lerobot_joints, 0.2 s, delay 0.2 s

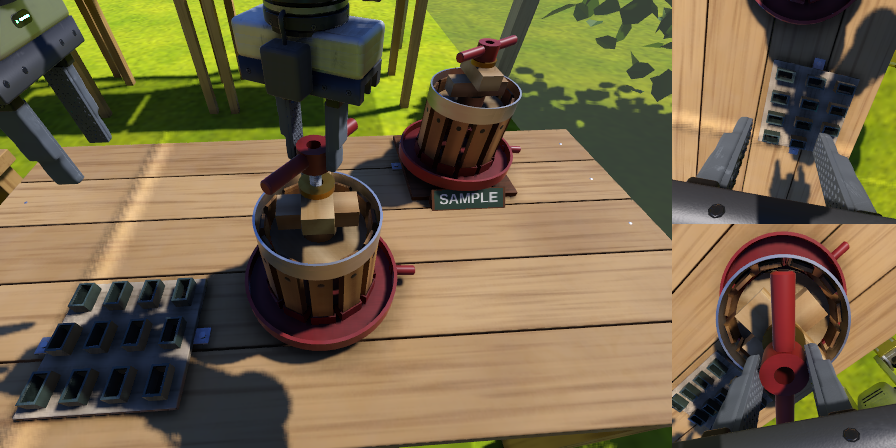R joints 115 14 -96 94 115 -89 106, 393 2 264, -1 0 -100, -48 -88 0, 35. L joints 114 54 -90 112 -70 103 -30, 380 220 286, 0 0 -100, -100 0 0, 53. Torso joints 416. Base. Head -3 49. Camera 118 -4 466, 65 -4 -76, -6 -100 0
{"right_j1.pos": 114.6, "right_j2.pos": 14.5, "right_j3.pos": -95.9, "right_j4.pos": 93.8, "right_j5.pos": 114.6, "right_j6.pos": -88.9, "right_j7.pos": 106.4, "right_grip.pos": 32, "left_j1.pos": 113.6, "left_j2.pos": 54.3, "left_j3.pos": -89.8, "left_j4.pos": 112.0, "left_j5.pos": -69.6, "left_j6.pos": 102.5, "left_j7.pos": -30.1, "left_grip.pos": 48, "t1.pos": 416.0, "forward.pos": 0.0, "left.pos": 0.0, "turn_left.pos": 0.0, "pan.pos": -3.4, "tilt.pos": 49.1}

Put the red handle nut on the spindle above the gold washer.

{"right_j1.pos": 113.3, "right_j2.pos": 14.8, "right_j3.pos": -96.7, "right_j4.pos": 94.9, "right_j5.pos": 113.2, "right_j6.pos": -87.5, "right_j7.pos": 107.1, "right_grip.pos": 0, "left_j1.pos": 113.6, "left_j2.pos": 54.3, "left_j3.pos": -89.8, "left_j4.pos": 112.1, "left_j5.pos": -69.6, "left_j6.pos": 102.5, "left_j7.pos": -30.1, "left_grip.pos": 48, "t1.pos": 416.0, "forward.pos": -0.2, "left.pos": 0.0, "turn_left.pos": 0.0, "pan.pos": -3.6, "tilt.pos": 49.1}
